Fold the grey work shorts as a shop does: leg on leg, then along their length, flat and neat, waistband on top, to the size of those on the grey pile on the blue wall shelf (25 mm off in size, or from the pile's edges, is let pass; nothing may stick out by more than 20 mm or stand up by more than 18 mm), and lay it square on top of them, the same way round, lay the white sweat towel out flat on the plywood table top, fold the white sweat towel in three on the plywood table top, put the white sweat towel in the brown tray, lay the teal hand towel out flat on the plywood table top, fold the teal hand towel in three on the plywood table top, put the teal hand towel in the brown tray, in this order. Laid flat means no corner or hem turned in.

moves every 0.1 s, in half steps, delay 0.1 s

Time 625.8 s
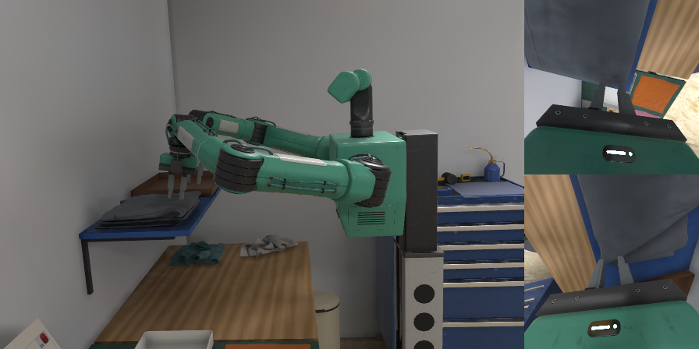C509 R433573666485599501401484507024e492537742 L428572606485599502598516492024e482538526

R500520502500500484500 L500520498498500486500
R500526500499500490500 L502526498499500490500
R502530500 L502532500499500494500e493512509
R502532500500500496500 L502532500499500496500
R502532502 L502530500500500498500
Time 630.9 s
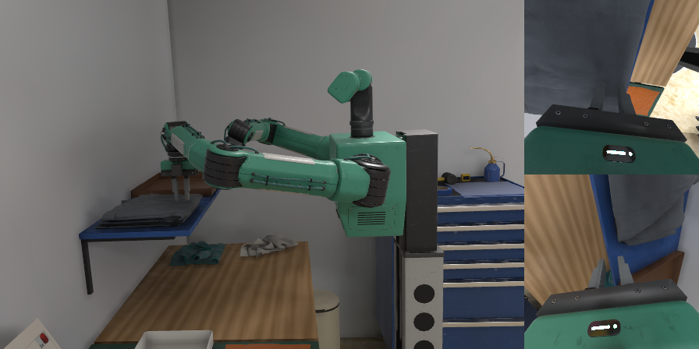C509 R452579675449586503414449506024e505538761 L430579632500600500600500492024e473540549

R530528506501500524500 L507524561
R518528498501500524500 L506546537
R506528497503500525500 L503550510
R503526494503500525500 L502534496
R502526496501500524500 L502506496
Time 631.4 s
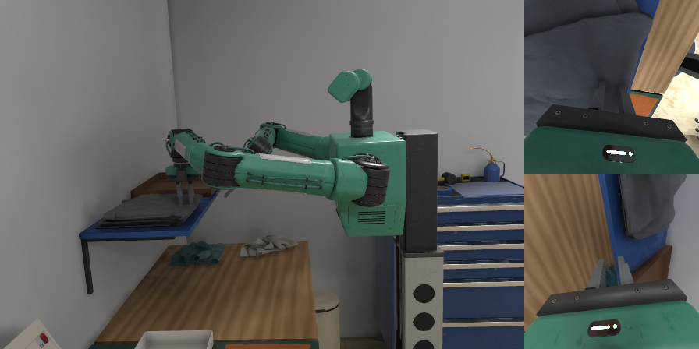C509 R456586677431572505428430505024e508543766 L431587642500600500600500492024e471542558

R502526498501500526500 L502472498
R502526500501500526500 L502444496
R502526500503500527500 L508438481501500510500e510466481
R502524496503500525500 L514450465502500520500e516466456
R503514494502500516500 L514470469502500516500
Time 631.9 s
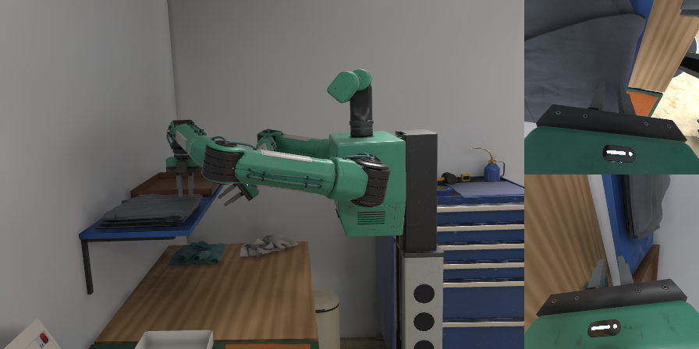C509 R456594677416554506446416504024e506550765 L431578640495600500600505492024e472539557

hold
L502500498
hold
hold
hold
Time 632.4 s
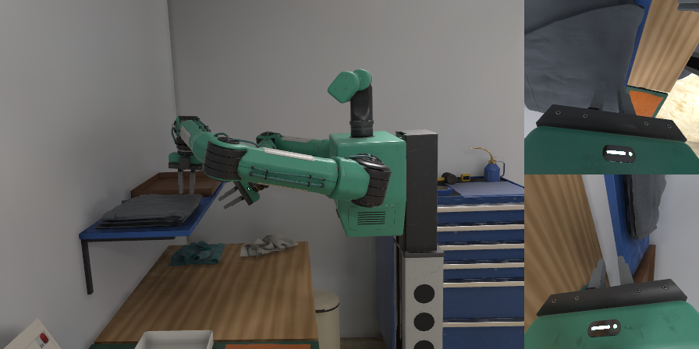C509 R456595677414550506450413503024e505553765 L432575638490599501599510492024e473536552

R504496497 L505496495500500502500
R504496497
hold
hold
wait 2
L487496543501500512476
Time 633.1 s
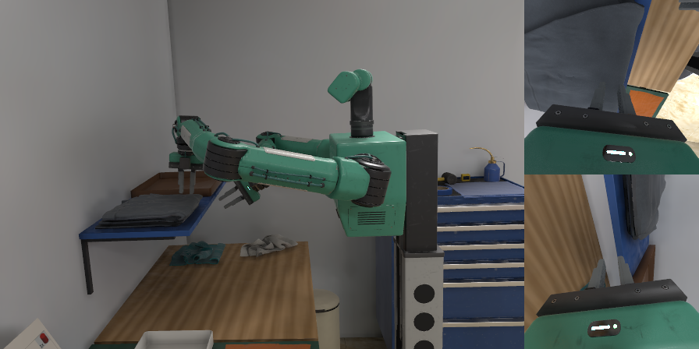C509 R456595677414550506450413503024e505553764 L432575637489599501599511492024e474536552

L469494587503500527500
L463496608502500531500
L463502602503500527500e495490588
L466514580502500520500e496500578
L469530557502500514500e495516560
